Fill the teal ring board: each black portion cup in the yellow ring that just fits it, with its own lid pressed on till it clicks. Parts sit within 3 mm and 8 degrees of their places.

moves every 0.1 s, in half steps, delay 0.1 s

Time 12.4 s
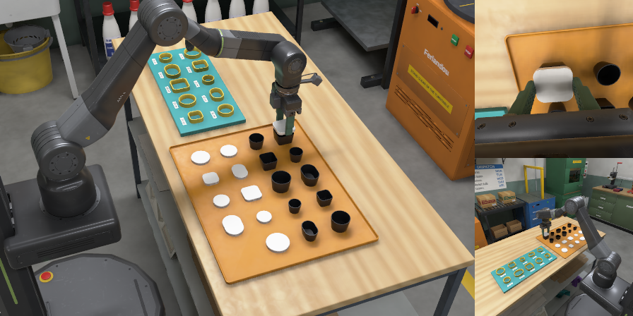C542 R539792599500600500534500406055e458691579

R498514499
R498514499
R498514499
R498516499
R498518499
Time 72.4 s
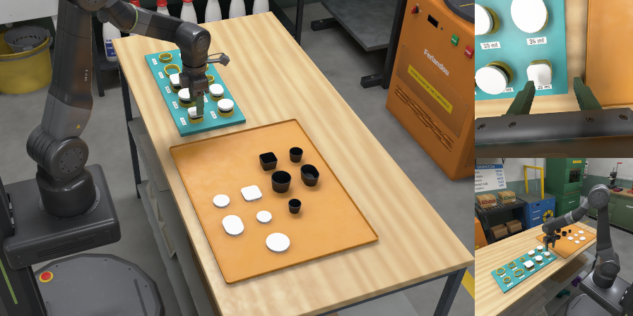C542 R475783611500600501534501406058e415665573

R525496394
R525498394
R526500395
R526500395
R526500395
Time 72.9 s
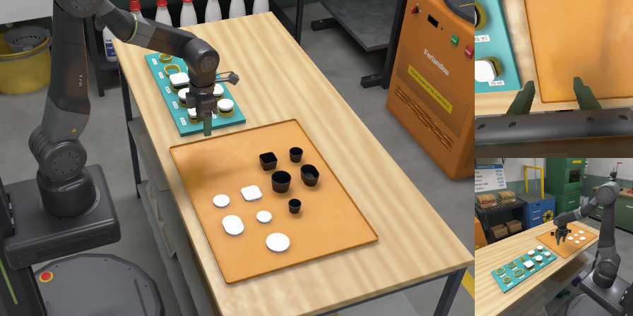C542 R481781584500600501534501406058e414663561

R525500394
R525500394
R526502395
R526508395
R525522399
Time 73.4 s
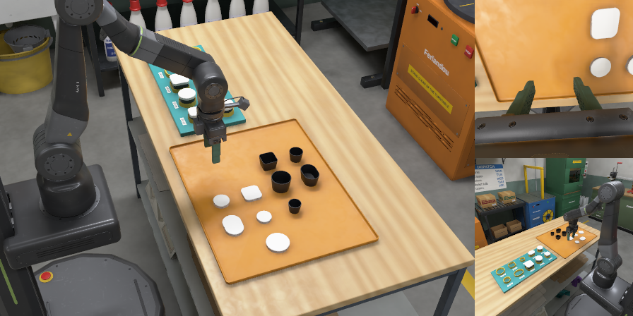C542 R488781556500600501534501406058e417663553

R525536407
R518558427
R512570450
R506560477497498500500
R501540493
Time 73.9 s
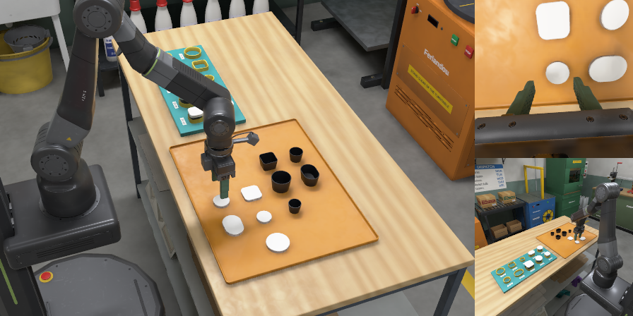C542 R493793534500600501534501406058e431667547

R498518499
hold
hold
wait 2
R499500502
R497500503
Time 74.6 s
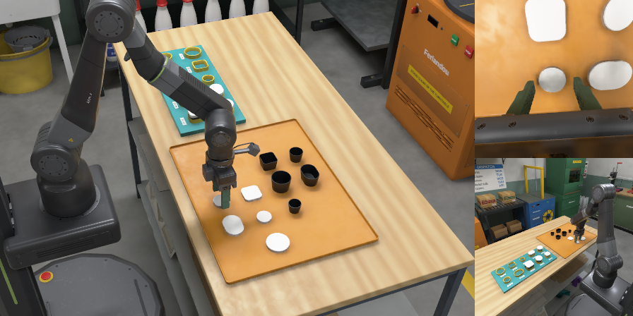C542 R493798533499600500534500406058e435669547

hold
R497498503
hold
hold
R500508500
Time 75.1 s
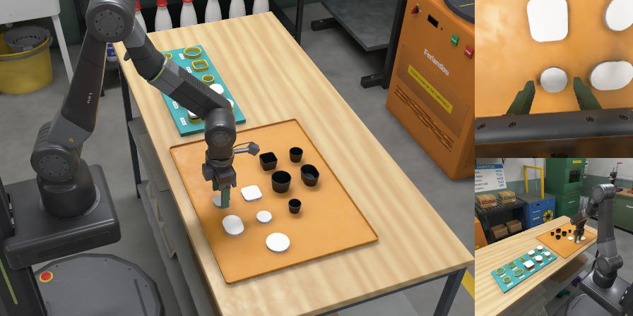C542 R493798534499600500534500406058e435669548

R500518500
R500518500
R499512502501500498460
R499506502501500498460
R497502500500500500460
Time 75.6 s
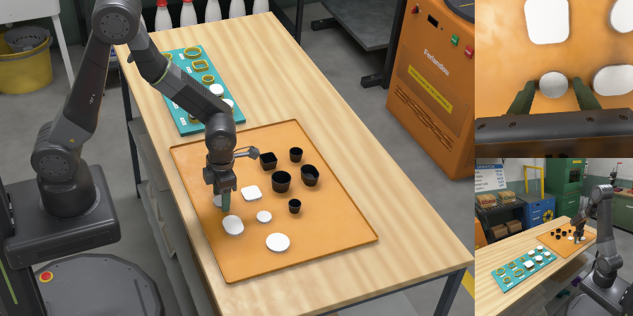C542 R494802534500600501534500406058e438670548

hold
R497500500498500499460
R499498502498500499490
R499498502500500500490
R500500500500500500490
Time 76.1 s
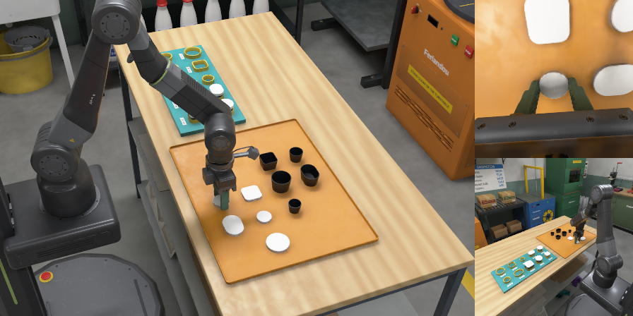C542 R494802534500600500534500406043e438670548

R498500499
hold
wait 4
R497486500
R499470502
R506446508
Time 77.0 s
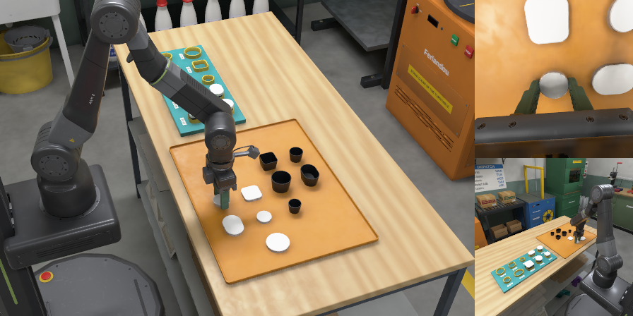C542 R494799534500600500534500406043e436669548

R517428517
R537426533
R556440548
R569462561
R575480566
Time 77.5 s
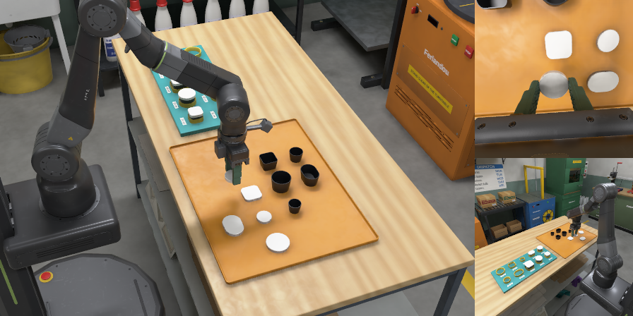C542 R503784542500600499534499406043e431667550

R579492567
R581498569
R580500570
R578500569
R578500566
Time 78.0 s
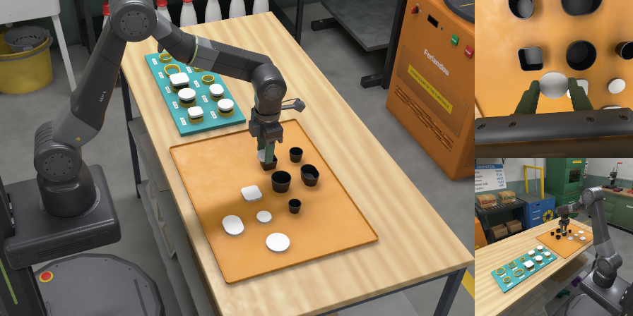C542 R525783560500600499534500406043e444675558

R577502568
R572506564
R563512556
R542518537
R520520519
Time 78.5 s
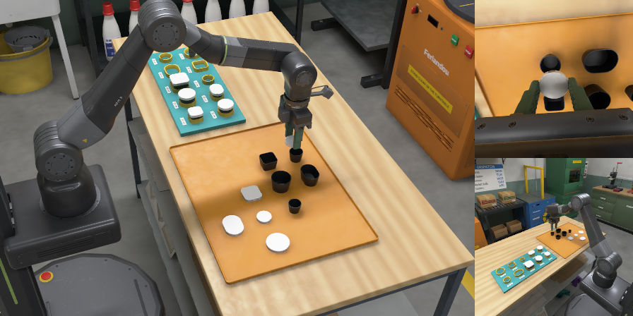C542 R544785576500600499534500406043e459687567

R506510505
R500502500
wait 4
R498498499
hold
hold
hold
R498512499
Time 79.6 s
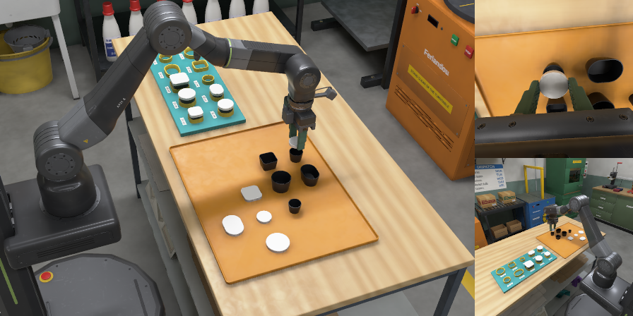C542 R546787577500600500534500406043e462690568

R500524500
R500530500
R499526502
R497522500
R500516500
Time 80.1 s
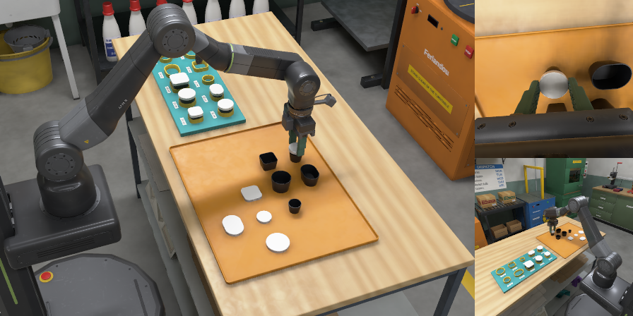C542 R546793577500600500534500406043e464692569

R498514499
R497514500
R497514500
R497518500
R497518500
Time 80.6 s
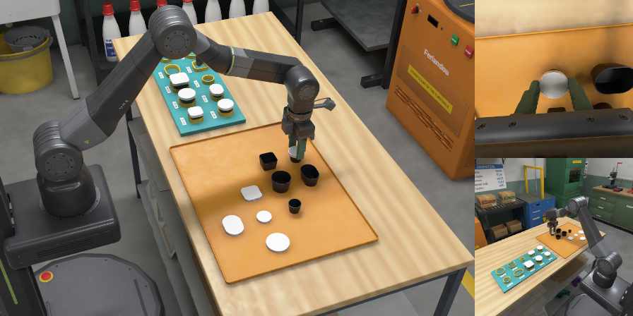C542 R546796577501600500534500406043e465694569

hold
hold
R497504500
R497488500
R495460503
R487434510
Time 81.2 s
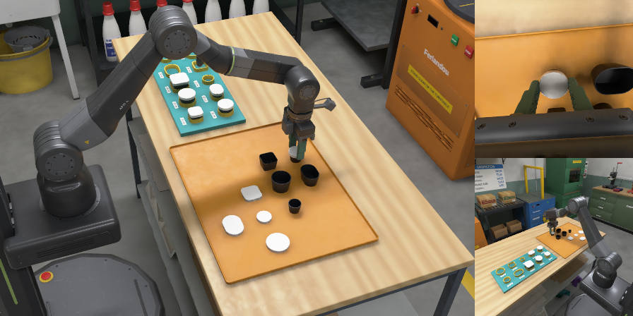C542 R546796577500600500534500406043e465694569

R470426530
R453434552
R439452572
R430472580
R427490583
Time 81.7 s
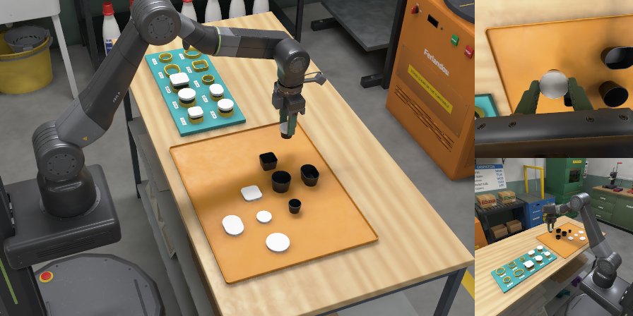C542 R538780588501600500534500406043e454684572

R427496583502500501500
R427498583
R426498581
R425498583
R427498583
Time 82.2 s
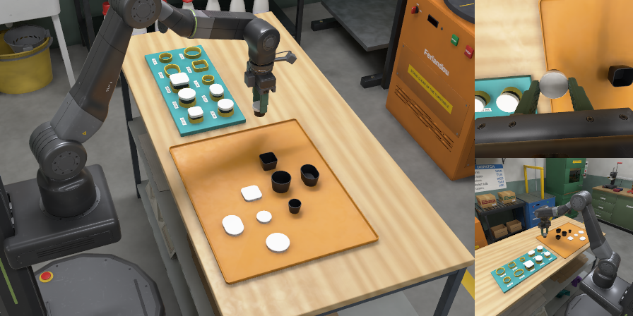C542 R517779612500600500534500406043e439678581

R427500583
R427500583
R426498581
R427498583
R427498583
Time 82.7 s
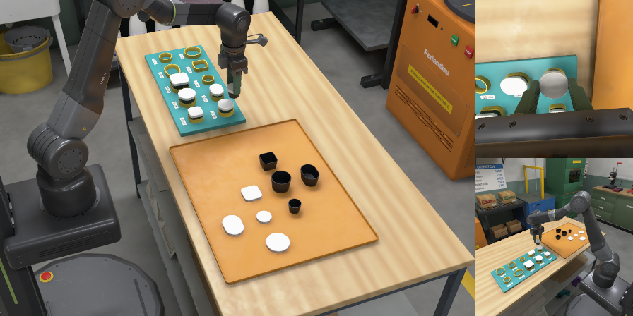C542 R500779633500600500534500406043e431677588

R429500581
R427498580
R427498580
R427498580
R427498583
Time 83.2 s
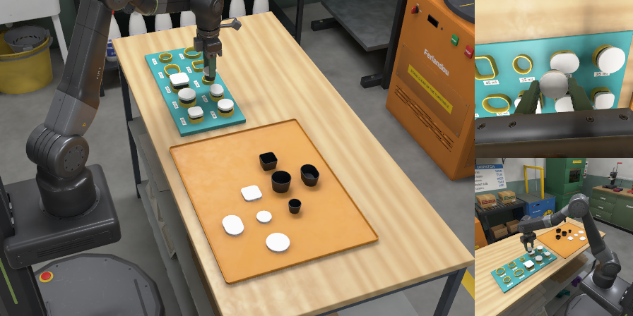C542 R481779656500600500534500406043e422678597

R427498583
R429498581
R427498580
R427498580
R427500580
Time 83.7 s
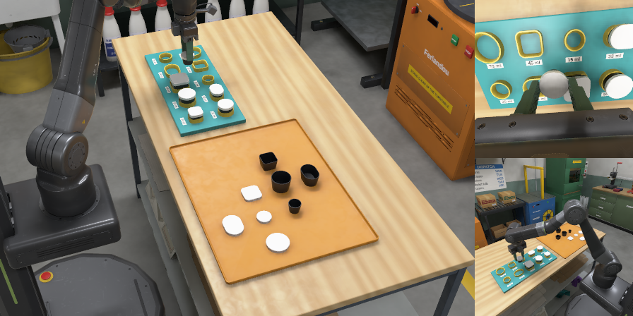C542 R462779678500600500534500406043e415682608

R430502580
R432510577
R440516567
R460522542
R481520520
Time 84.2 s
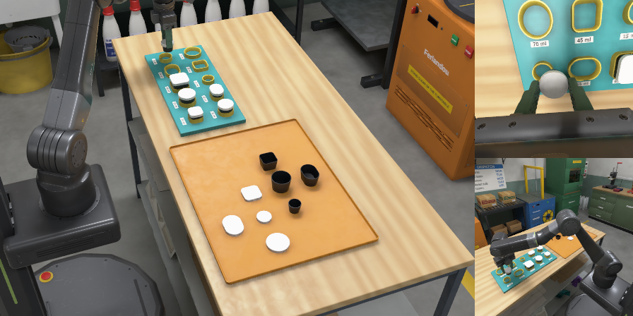C542 R443782701500600500534500406043e407692622

R493512505
hold
hold
R500498497
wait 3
R501498496
